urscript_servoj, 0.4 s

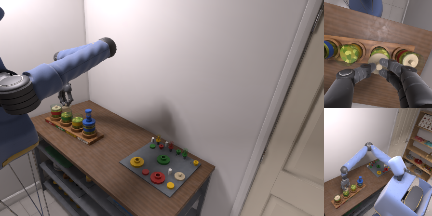R joints 104 1 -108 102 -68 10 101, 628 208 214, -1 2 -100, 1 100 2, 6, tips 0 -16 176, 15 13 178, -15 13 178. Torso joints 800. Base. Camera -345 -1066 951, 82 38 -44, 46 -88 10
servoj([1.8178, 0.0162, -1.8864, 1.7797, -1.1929, 0.1754, 1.7653])
rq_move(244)
set_thumb([0.000, -0.016, 0.176])
set_index([0.015, 0.013, 0.178])
set_middle([-0.015, 0.013, 0.178])
set_torso([0.800])
set_base([0.000, 0.000, 0.0000])

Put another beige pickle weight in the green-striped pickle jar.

servoj([1.7951, 0.0067, -1.8961, 1.7708, -1.1810, 0.1483, 1.7651])
rq_move(255)
set_thumb([0.000, -0.008, 0.173])
set_index([0.015, 0.005, 0.175])
set_middle([-0.015, 0.008, 0.176])
